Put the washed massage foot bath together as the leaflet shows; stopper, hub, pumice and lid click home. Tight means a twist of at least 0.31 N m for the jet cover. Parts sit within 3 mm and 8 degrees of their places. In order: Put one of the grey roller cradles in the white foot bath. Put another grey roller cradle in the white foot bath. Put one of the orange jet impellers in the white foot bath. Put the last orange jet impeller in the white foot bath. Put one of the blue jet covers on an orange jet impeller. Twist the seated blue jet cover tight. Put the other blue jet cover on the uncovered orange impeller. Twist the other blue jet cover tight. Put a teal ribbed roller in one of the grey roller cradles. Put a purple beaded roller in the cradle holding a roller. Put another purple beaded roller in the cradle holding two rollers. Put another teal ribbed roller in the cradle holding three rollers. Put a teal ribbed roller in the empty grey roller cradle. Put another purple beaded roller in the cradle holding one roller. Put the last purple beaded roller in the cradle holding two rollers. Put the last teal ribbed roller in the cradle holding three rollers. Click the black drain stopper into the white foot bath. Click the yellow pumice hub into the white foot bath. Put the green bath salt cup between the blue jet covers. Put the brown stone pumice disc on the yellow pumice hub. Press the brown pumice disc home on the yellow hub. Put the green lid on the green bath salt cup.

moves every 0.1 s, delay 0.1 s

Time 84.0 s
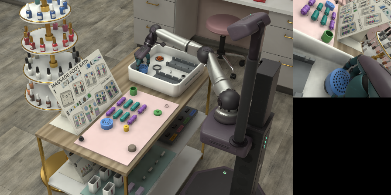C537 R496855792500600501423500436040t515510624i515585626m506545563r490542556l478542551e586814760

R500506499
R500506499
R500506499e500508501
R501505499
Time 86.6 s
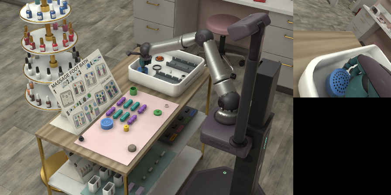C537 R496859792499600500504500600041t514509624i516584626m506545563r490542556l478542551e575773733

R500499498500566499500e442551498
R501499497500556499500
R501499497500539499500t505518499i500487499r500501500
hold
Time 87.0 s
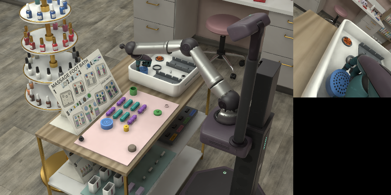C537 R496859792499600501570500571041t512508624i515583626m506545563r490542556l478542551e557787733

R501499497499510500500
R501499498
hold
hold
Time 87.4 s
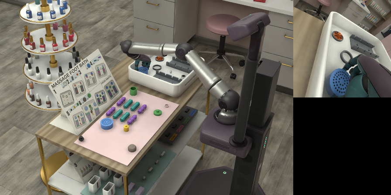C537 R496859792500600501583500556041t515509624i515584626m506545563r490543556l478542550e553792733

R501499499500499500500t502516499i501487499
R501499499500498500500t501507500i501494500
R501499499500497500500t500499500i500500501
R501499499500494500500t500497500i500502500
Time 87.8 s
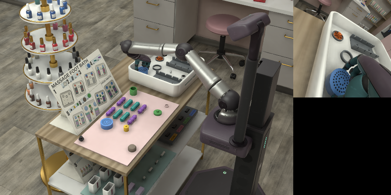C537 R496859792500600501582500557041t516509624i515585626m506545563r490543556l478542550e553792733

R501499500500484500500t500495500i500504500
R501499500500472500500t499493500i500506500m500499504r500499502l500499501
R501499500500457499500t499495500i500504500m500499506r500498506l501498505e535465502
R501499500500444499500m500500506r500499505l500498504
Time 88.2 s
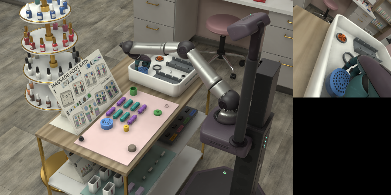C537 R496858792500600501573500568049t515504624i515590626m506545564r490543556l478542551e556788732

R501499499500435500500m500500506l501499505
R501499498500430500500m500499505r500500502l501499504e559465507
R501499497500429500500m500499504r500500502l501499504
R501499497500429500500r500500502l500500502
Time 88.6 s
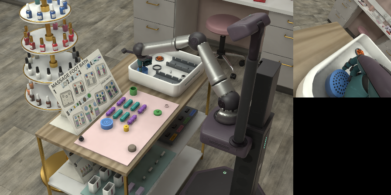C537 R496859792500600500517500599051t515501624i515592626m506544572r490541562l479539557e572775733

R501499498500432500500r500500502l500500501e559501528
R501499499500436501500l500500501
R501498500500439502500r500499501e556535546
R500497501500441502500r500499501e553556553
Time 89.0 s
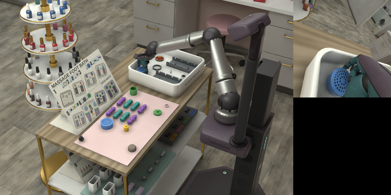C537 R496859791502600500444501583051t515501624i515592626m506543574r490541564l479539559e590773740

R501496502500442502500r500499501
R501496503500442502500e531580547
R502497503499440502500e512580537
R502498502499437501500
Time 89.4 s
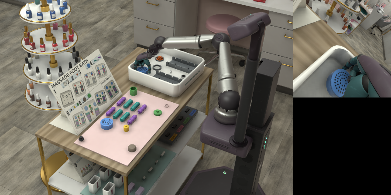C537 R496859791502600501405501532051t515501624i515592626m506543574r490540566l479539560e604791755

R502499501499434501500
R501500499499438501500e450547505
R501501498499447501500
R501501497499463501500
